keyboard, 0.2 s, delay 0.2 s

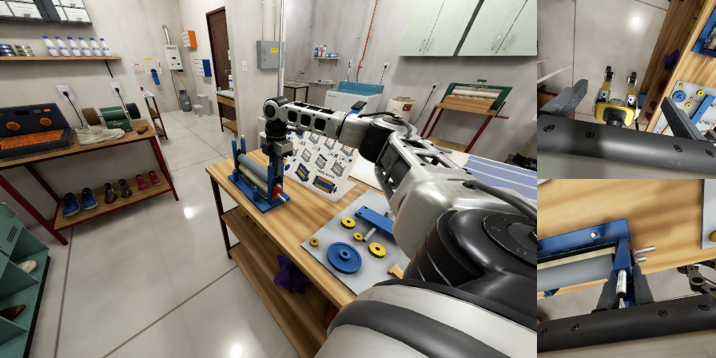R 25 332 536, 1 100 0, 60 0 -80, 19. L -245 -37 180, 0 100 0, 77 0 64, 110. Base. Head -40 34. Camera 494, 0 56 83, 100 0 0

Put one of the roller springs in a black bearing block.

R> r1 s1 x3
